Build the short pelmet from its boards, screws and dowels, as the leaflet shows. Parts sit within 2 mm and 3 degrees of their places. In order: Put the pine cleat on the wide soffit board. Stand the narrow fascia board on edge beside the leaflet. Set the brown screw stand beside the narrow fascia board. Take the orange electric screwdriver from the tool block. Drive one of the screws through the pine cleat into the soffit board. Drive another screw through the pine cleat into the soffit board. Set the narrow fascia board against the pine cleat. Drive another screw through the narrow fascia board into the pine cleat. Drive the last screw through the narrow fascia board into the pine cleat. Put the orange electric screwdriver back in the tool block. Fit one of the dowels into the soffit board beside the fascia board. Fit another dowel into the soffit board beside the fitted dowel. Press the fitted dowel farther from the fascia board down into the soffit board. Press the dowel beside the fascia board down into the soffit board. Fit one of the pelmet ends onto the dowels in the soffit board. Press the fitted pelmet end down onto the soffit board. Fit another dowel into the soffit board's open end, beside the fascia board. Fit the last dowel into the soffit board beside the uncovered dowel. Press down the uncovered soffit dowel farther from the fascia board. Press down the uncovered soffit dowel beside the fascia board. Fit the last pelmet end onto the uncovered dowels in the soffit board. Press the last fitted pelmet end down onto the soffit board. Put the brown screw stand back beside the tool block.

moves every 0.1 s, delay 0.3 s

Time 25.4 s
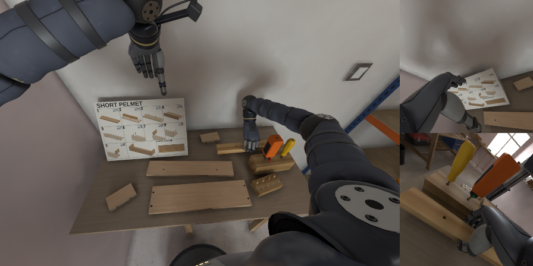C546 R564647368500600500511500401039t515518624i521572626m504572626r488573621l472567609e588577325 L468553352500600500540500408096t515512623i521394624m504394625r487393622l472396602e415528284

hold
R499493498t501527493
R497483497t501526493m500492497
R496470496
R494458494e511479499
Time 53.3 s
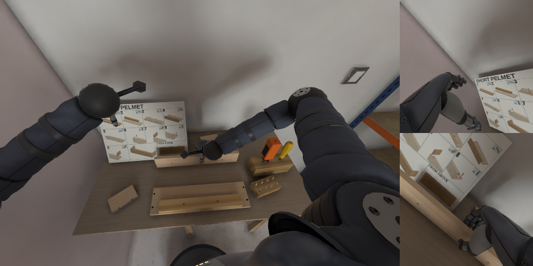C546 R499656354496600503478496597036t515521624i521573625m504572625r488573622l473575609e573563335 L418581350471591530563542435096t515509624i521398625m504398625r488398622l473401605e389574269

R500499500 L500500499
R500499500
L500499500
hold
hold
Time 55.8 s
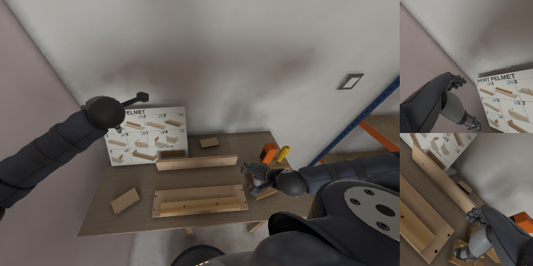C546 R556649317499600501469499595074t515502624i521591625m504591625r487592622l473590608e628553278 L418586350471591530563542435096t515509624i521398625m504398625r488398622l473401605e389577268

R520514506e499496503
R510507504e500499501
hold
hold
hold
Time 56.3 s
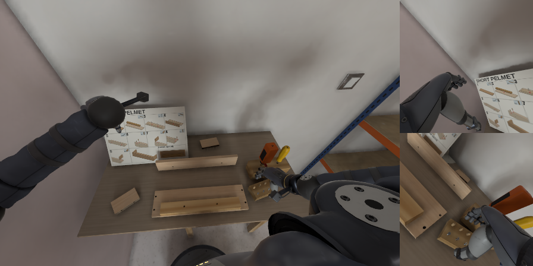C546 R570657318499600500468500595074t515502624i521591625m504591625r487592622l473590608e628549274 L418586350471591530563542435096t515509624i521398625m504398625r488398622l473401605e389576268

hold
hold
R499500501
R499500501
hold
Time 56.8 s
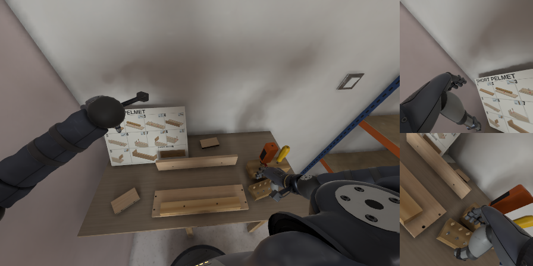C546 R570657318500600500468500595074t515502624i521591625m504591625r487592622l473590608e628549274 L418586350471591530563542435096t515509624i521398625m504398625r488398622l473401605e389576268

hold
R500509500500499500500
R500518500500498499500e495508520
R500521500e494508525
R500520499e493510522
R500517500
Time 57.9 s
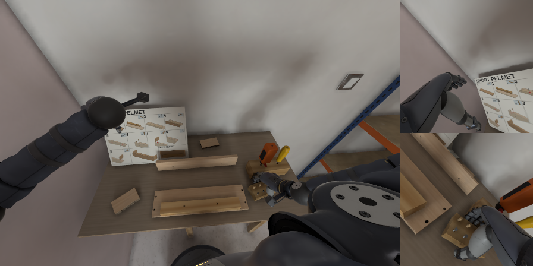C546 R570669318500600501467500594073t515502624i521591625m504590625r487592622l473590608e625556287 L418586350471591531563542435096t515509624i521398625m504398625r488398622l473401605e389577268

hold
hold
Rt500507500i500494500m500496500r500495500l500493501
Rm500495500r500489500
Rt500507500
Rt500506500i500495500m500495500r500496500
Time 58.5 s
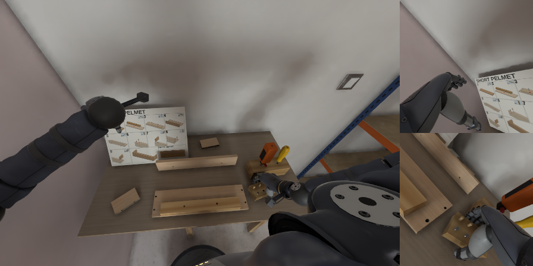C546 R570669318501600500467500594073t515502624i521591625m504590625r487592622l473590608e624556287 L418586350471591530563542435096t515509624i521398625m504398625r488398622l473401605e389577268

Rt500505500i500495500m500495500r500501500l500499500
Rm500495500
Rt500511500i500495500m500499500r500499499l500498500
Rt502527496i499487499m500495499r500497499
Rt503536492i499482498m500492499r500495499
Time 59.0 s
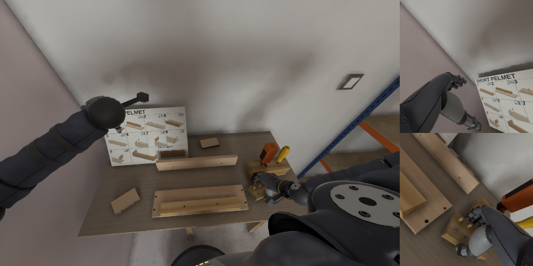C546 R570669318501600500467500594058t515510624i521583625m504583625r487584622l473583609e625556287 L418586350471591530563542435096t515509624i521398625m504398625r488398622l473401605e389577268

Rt502531494i499483498m500492499
Rt501528495m500491499l500497500
Rt501523496i500485499m500492499
Rt500518497i500488499m500494499r500498500
Rt500513498i500491499m500496499
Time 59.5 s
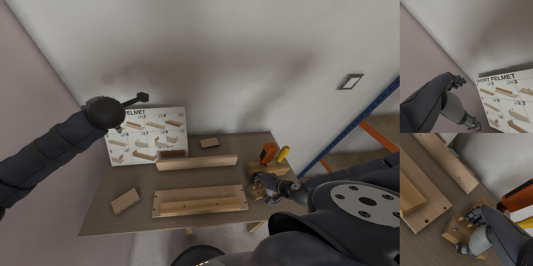C546 R570669318501600500467500594054t516514624i521583625m504583625r487583621l473581609e624556287 L418586350471591530563542435096t515509624i521398625m504398625r488398622l473401605e389577268

Rt499509499i500493500m500497500
R501500499t499509499
hold
Rt499513499i500491499m500495499
Rt500516498i500490499
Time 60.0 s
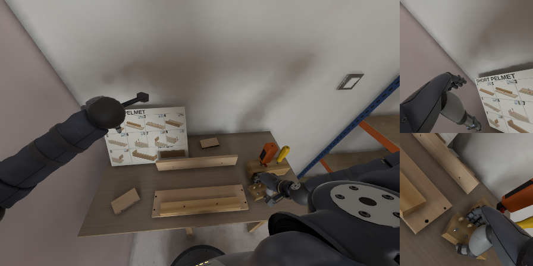C546 R570669318501600500467500594056t515512624i521583626m504583625r487583621l473579609e625556287 L418586350471591530563542435096t515509624i521398625m504398625r488398622l473401605e389577268

hold
Ri500491499
R500492500t500515498i500492499l499500500
R500481500
R500474500t500514499m500496500
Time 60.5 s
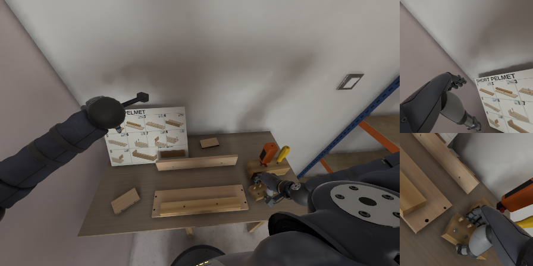C546 R570669318501600500467500594055t515512624i521582626m504582625r487582621l473579609e625556287 L418586350471591530563542435096t515509624i521398625m504398625r488398622l473401605e389577268

R499473499
R499481499t500513499l501500500
hold
hold
hold
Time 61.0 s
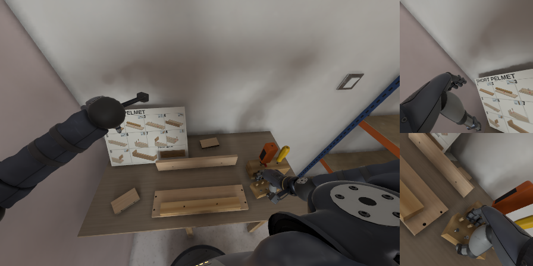C546 R570658318500600500467500594055t515512624i521582625m504582626r487582621l472579609e627549278 L418586350471591530563542435096t515509624i521398625m504398625r488398622l473401605e389577268

hold
R494490501500501500500
R486480503501502500500
R476473506501503499500
R467472508500504498500i500493500
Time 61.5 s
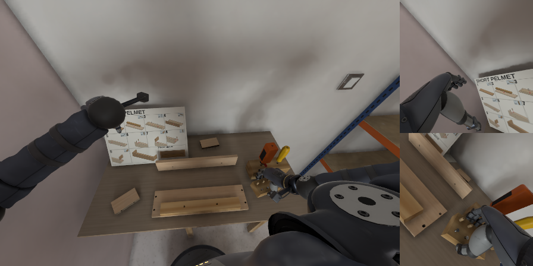C546 R570658318500600500467500594055t515512624i521582625m504582626r487582621l473579609e627548277 L418586350471591530563542435096t515509624i521398625m504398625r488398622l473401605e389577268

R458481510500504498500
R452491512501504498500
R449497513501504498500
R449499512500504499500
R449499513500504499500
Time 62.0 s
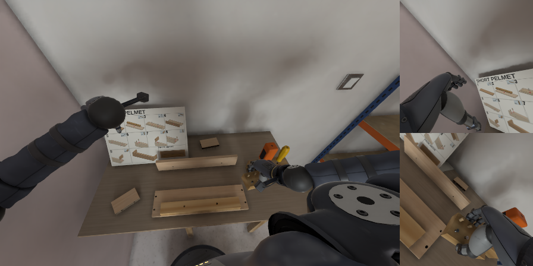C546 R553646323503600501474500596056t515512624i521582625m504582626r487582621l473579609e624555289 L418586350471591531563542435096t515509624i521398625m504398625r488398622l473401605e389577268

R449499512501504498500
R449499512501504498500
R450502512501505498500
R453511512501505498500e446525530
R458522510501504499500e449524521
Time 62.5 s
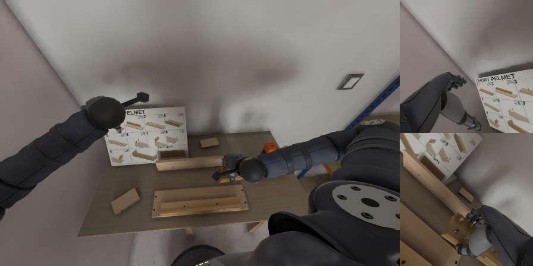C546 R522646330506600501482500598056t515512624i521582626m504582626r487582621l473579609e601575316 L418586350471591530563542435096t515509624i521398625m504398625r488398622l473401605e389577268

R467532507501504499500e458524512
R476537505501504499500e467524504
R488533503e480518499
R497524500
R500512499
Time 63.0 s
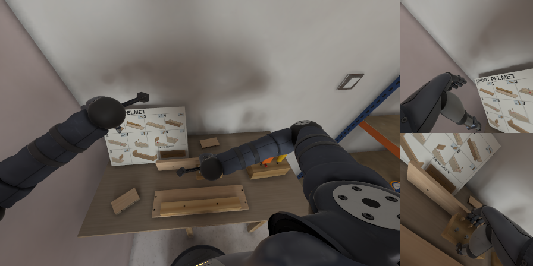C546 R503657335509600501490500600056t515512624i521582626m504582626r487582621l473579609e576588326 L418586350471591530563542435096t515509624i521398625m504398625r488398622l473401605e389576268

hold
R500499500
R500499500
R500500500
R500503500499500500500
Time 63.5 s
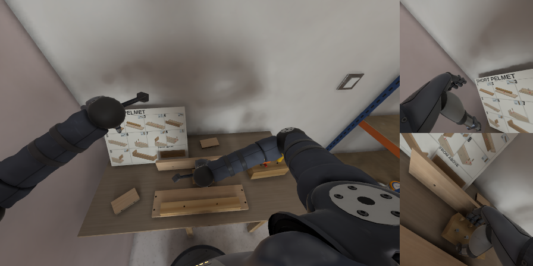C546 R500666336509600502491499600056t515512624i521582626m504582626r487582621l473579609e573592325 L418586350471591530563542435096t515509624i521398625m504398625r488398622l473401605e389577268

R501506501498500500500
R500506501
R500505500
Rt499514498i499492499m501496498
hold
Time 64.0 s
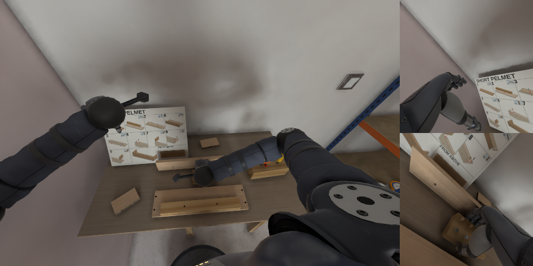C546 R501668336509600500491501600056t515512624i521582626m504582626r487582621l473579609e574592325 L418586350471591530563542435096t515509624i521398625m504398625r488398622l473401605e389577268

hold
R500501500t500507500i500496500m500498500r500499500
Rt501500500i501500500m499500501r500500501
Rt500499500i500502500m499502501r500502500l500502500
Rt500498500i500503500m500503500r500503500l500503500
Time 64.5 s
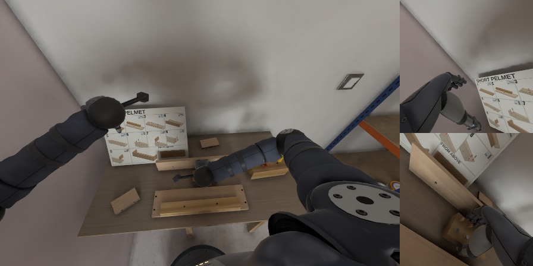C546 R501669336509600500491501600055t515512624i521582625m505582625r487582621l473579609e573593325 L418586350471591530563542435096t515509624i521398625m504398625r488398622l473401605e389577268

Rt500497500i500504500m500504500r500504499l500505500
Rt500492500i500508500m500508500r500508500l500510499
Ri500506500m500509500l500509499
Rm500505500
hold
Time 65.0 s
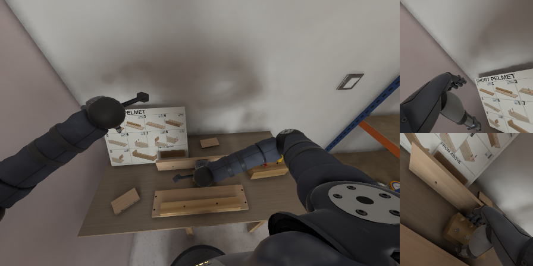C546 R501669336509600500491501600063t515508624i521586625m504586625r487586621l473583609e573593325 L418586350471591530563542435096t515509624i521398625m504398625r488398622l473401605e389577268

hold
hold
hold
R500488500t500506500i500495500m500495500r500495500l500495501
R500476500
R501466500i500495500m500495500r500495500e506484506
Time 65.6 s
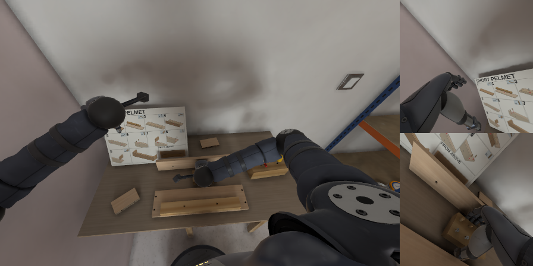C546 R501669336509600500491501600075t515502624i521591625m504592626r487592622l473591608e573593325 L418586350471591530563542435096t515509624i521398625m504398625r488398622l473401605e389577268

R502459500t500505500i500496500m500495500r500496500e507480507
R503453500t500505500m500499499e509478507
R505449501499500501500t501516499i500491500m500496499e511477505
R506447501t500505500i500497500m500498500e511476504
R506446500500500500500t500497500i500501500e509476504
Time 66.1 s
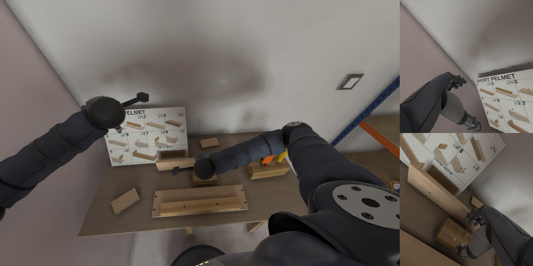C546 R502647336508600500491501600059t515511624i521584625m504585625r487585622l473586609e577584328 L418586350471591530563542435096t515509624i521398625m504398625r488398622l473401605e389577268

R505447500e506477504
R505447501500500500500e506474504
R505447501500500501500
R505447501
R505447500
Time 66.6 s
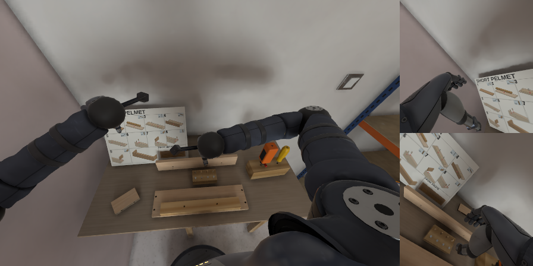C546 R504620336507600500491501600057t515511624i521583625m504583625r487584622l473586609e582570330 L418586350471591530563542435096t515509624i521398625m504398625r488398622l473401605e389577268

R505447500e503467502
R506447501500500501500e508456498 Le500497500
R509448501e514453493
R518452502e521464486
R528457503500500501500e530478479
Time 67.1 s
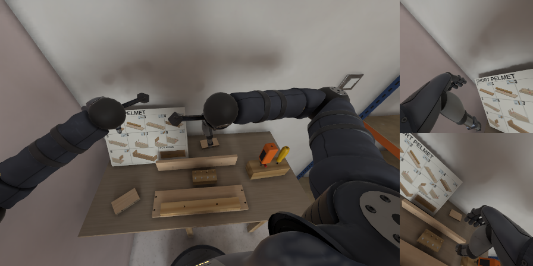C546 R507591337506600501491500600058t515510624i521583625m504583625r487584622l473586609e585554330 L418587350471591530563542435096t515509624i521398625m504398625r488398622l473401605e389577268

R540471504
R549484506
R553493506
R553498506500500501500
R552500506
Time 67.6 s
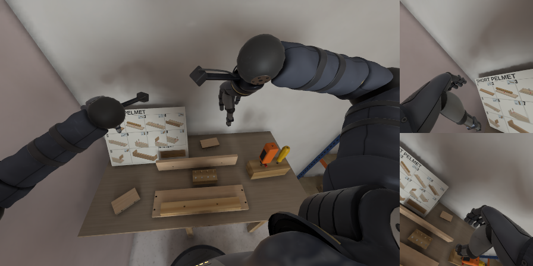C546 R525571339504600501491500600058t515510624i521583625m504583625r487584622l473586609e604544317 L418586350471591530563542435096t515509624i521398625m504398625r488398622l473401605e389576268

R552502506
R551509506500500500500
R548517506500500501500
R540530505
R531541504e511510454
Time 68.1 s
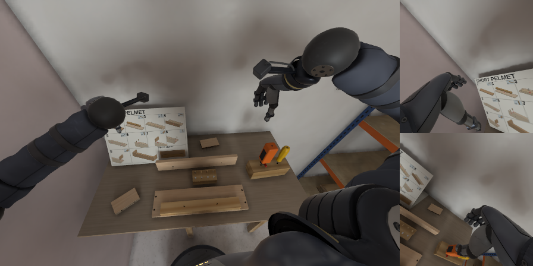C546 R554572342503600500491500600058t515510624i521583625m504583625r487584622l473586609e625553287 L418586350471591530563542435096t515509624i521398625m504398625r488398622l473401605e389576268

R520547502501500500500e506507464
R513550501501500501500e503503472
R510551501e502498479
R510548501e501498487 Le500501499
R508538501e501500492
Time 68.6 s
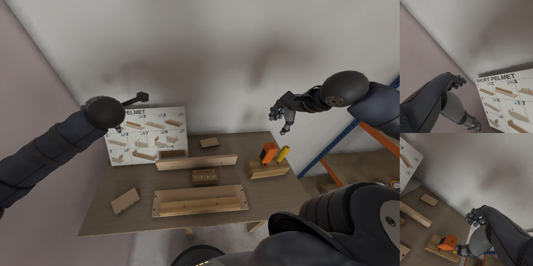C546 R570594344502600501490499600058t515510624i521583625m504583625r487584622l473586609e630557264 L418586350471591530563542435096t515509624i521398625m504398625r488398622l473401605e389576268

R505527500e501498496
R503514500500500500500e500499499
hold
hold
hold
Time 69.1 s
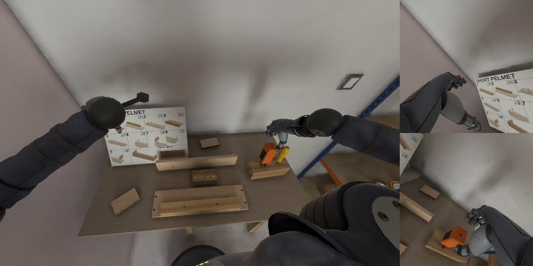C546 R573613344501600501490499600058t515510624i521583625m504583625r487584622l473586609e630556260 L418586350471591530563542435096t515509624i521398625m504398625r488398622l473401605e389577268

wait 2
R499509500500499500500
R499518500
R500523499500499500500
R500525499
R500527500
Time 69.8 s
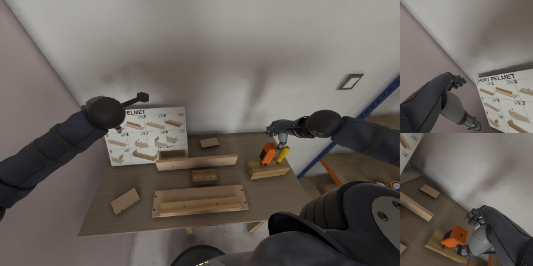C546 R573616344501600501489499599058t515510624i521583625m504583625r487584622l473586609e630556261 L418586350471591530563542435096t515509624i521398625m504398625r488398622l473401605e389577268

R500528500
R500526500e499504508
R500524500
R499518500
R500513499
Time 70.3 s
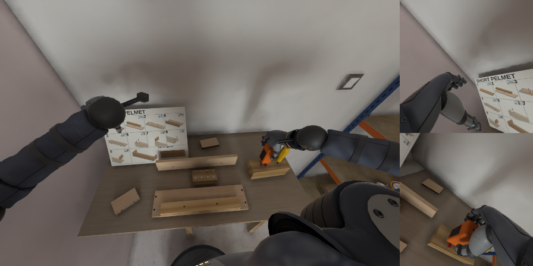C546 R573631344501600501489500599058t515510624i521583625m504583625r487584622l473586609e630556266 L418586350471591530563542435096t515509624i521398625m504398625r488398622l473401605e389577268

R500507499
hold
hold
R500500500500499500500t500504500i500496500m500496500r500496500l500496500
Rt500512500i500488500m500488500r500488500l500488500
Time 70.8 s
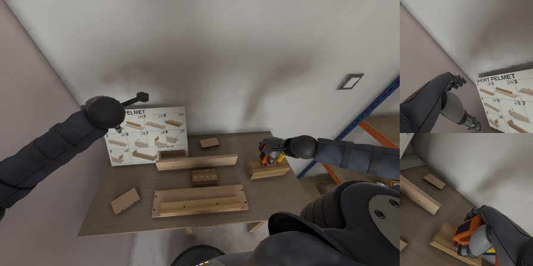C546 R573638344501600501489499599058t515510624i521583625m504583625r487584622l473586609e629557268 L418586350471591530563542435096t515509624i521398625m504398625r488398622l473401605e389577268

Rt500512500i500488500m500488500r500488500l500488500
Rt500498500i500488500m500488500r500488500l500489500
Rt501509499i500496499m500499499r500497500l500498500
Rt502529492i499487496m500494497r501496499
Rt505548481i499479493m501491495r501500499
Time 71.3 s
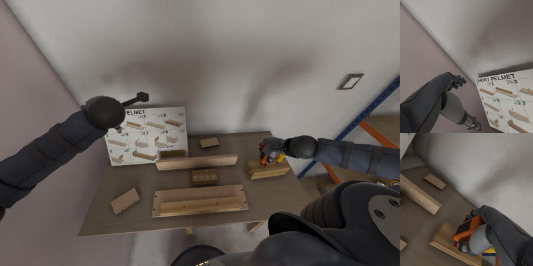C546 R573638344501600501488499599040t515519624i521574626m504574626r487573622l473574609e629557268 L418586350471591530563542435096t515509624i521398625m504398625r488398622l473401605e389577268

Ri499476492m501488495r501494498
Rt505546479i500471491m501482495r501492498l500497500
Rl500495500
hold
Rt504543481i498473492m500484495r501493499
Rt503540483i498476492m500485495r500494499
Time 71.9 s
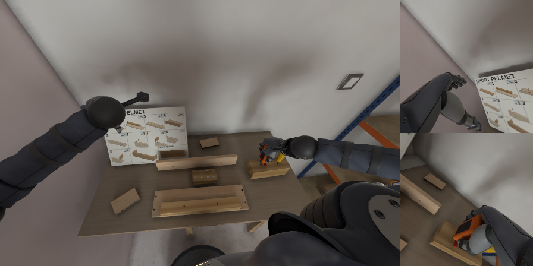C546 R573638344501600501488499599035t516523624i521573625m504574625r487573621l473573609e629557268 L418586350471591530563542435096t515509624i521398625m504398625r488398622l473401605e389577268

Rt503536486i499478494m500486496
Rt502534488i500479494m500487496
Rt502531489i500480495m500488496 L500501500
R500501500t501530490i499481495r501495499e500497502 Le500498499
Re499492505 Le500495498
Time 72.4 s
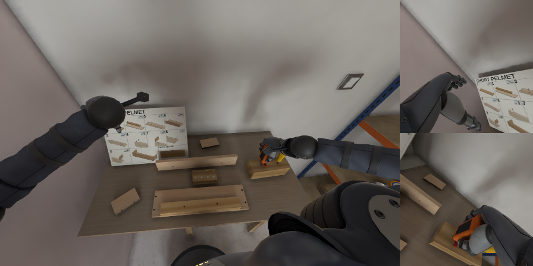C546 R573638344501600501488499599036t516522624i521573625m504573625r487572622l473569609e629557268 L418586350471591530563542435096t515509624i521398625m504398625r488398622l473401605e389577268

Rm501489497e499488508 Le500493497
Rt501531490e498486510 Le500492496
Rt501532489i500480495m501488497e498485511 Le500491496
Re498485511 Le500491496
R500500499e498487510 Le500493497
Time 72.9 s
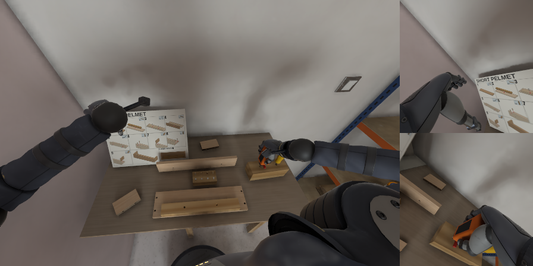C546 R573645344501600501488499599036t516522624i520573625m504573625r487572622l473569609e629559271 L418593350471591530563542435096t515509624i521398625m504398625r488398622l473401605e389581267

Re498490508 L500500500e500495498
Re499495504 Le500497499
hold
R500500500 L500499499
hold
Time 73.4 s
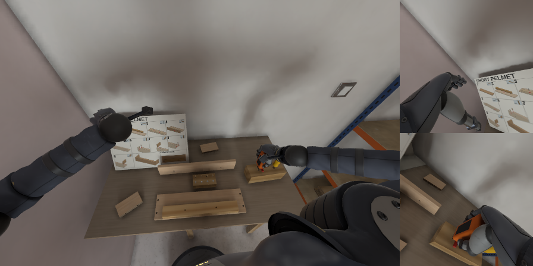C546 R573650344501600501488499599036t516522624i521573625m504573626r487572622l473569609e628558276 L418599350471591530563542435096t515509624i521398625m504398625r488398622l473401605e389582265

hold
hold
R500490499
R500480499500501500500e503493490
R499469499e504491486
R498461499
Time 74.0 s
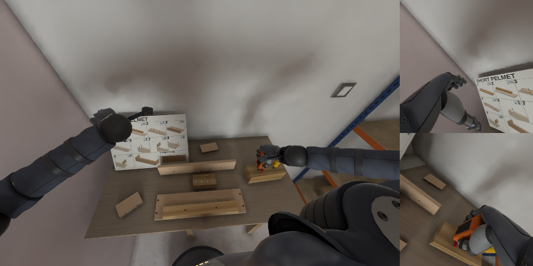C546 R573650344501600501488499599036t516522624i521573625m504573626r487573622l473569609e628558274 L418598350471591530563542435096t515509624i521398625m504398625r488398622l473401605e389582265

R496457497500499500500
R491458495500497500500t500531490m500488496
R477467490500492500500
R461477486500488500500
R451488487499487500500
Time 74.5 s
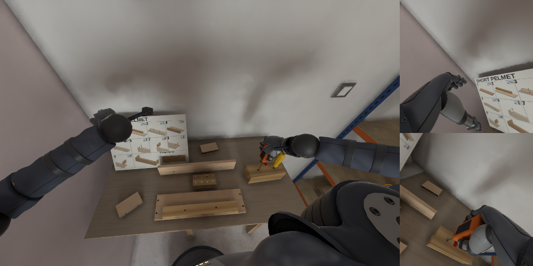C546 R572631343501600501488499599036t516522624i521573625m504573626r487572622l473569609e630554265 L418599350471591530563542435096t515509624i521398625m504398625r488398622l473401605e389582265

R447496490499487500500
R446500492500486500500
R446500492500486500500
R447499491500487500500
R447499490500487500500
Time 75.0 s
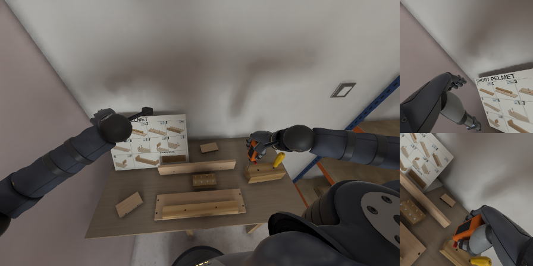C546 R548623337501600501466499594036t515522624i521573625m504573626r487572622l473569609e626555282 L418598350471591530563542435096t515509624i521398625m504398625r488398622l473401605e389582265

R447500490500487501500i500482495e466501553
R446500491500487501500
R447502493500486500500
R448508492499486500500
R452516496500487500500
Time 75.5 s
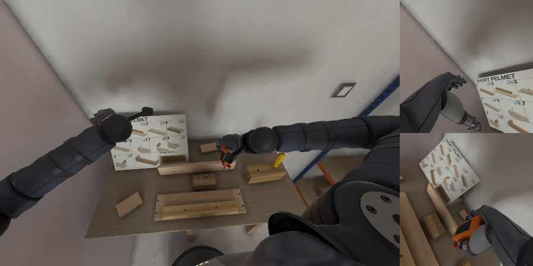C546 R519624332500600501443499582036t515522624i521573625m504573626r487572622l473569609e609557311 L418599350471591530563542435096t515509624i521398625m504398625r488398622l473401605e389582265

R459523498500489501500
R476524498500493501500e474512514
R492522499e487508506
R500513500e497506501
hold
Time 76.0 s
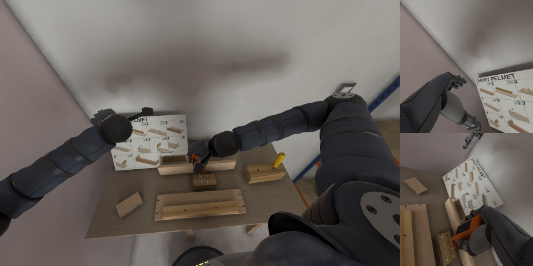C546 R493632330500600500425500566036t515522624i521573625m504573626r487572622l473569609e588562328 L418599350471591530563542435096t515509624i521398625m504398625r488398622l473401605e389582265

hold
hold
R500502500498500500500
R501506501496500500500
R501506501
